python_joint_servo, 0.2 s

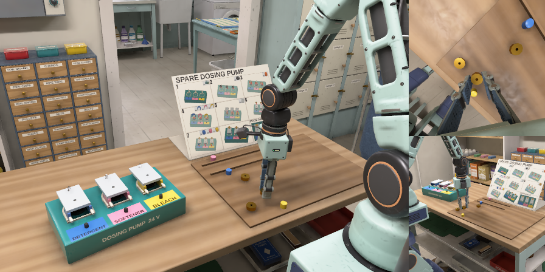R joints 13 26 11 128 -10 26 -59, 400 -26 59, 0 0 -100, 90 -44 0, 27. Torso joints 344. Base. Camera -208 512 635, 78 -42 -46, -47 -88 3
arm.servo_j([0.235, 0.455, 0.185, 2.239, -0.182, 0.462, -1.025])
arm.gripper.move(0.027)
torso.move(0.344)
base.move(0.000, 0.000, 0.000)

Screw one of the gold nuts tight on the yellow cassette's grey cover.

arm.servo_j([0.228, 0.403, 0.278, 2.166, -0.194, 0.596, -1.149])
arm.gripper.move(0.017)
